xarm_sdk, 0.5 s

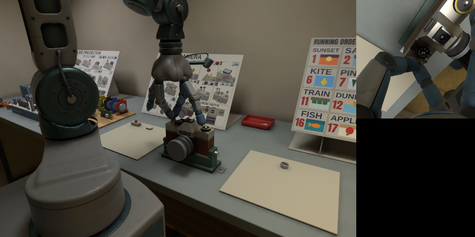R 392 61 142, 0 0 -100, -99 13 0, 0, tips 0 -7 156, 101 0 154, 0 7 157, -100 0 154. Base. Camera -90 -313 350, 75 56 -35, 59 -81 -3
arm.set_servo_cartesian([391.6, 61.3, 141.9, 180.0, 0.1, -97.7])
arm.set_gripper_position(0)
arm.move_thumb(0.0, -7.5, 156.2)
arm.move_index(100.9, 0.0, 154.2)
arm.move_middle(0.0, 7.1, 157.0)
arm.move_ring(-100.3, 0.0, 154.3)
base.move(0.0, 0.0, 0.0)

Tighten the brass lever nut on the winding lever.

arm.set_servo_cartesian([392.3, 61.4, 141.2, 180.0, 0.1, -97.6])
arm.set_gripper_position(56)
arm.move_thumb(0.0, -14.5, 157.2)
arm.move_index(124.1, 0.0, 137.6)
arm.move_middle(0.0, 15.2, 157.3)
arm.move_ring(-124.4, 0.0, 137.6)
base.move(-0.1, 0.0, 0.0)
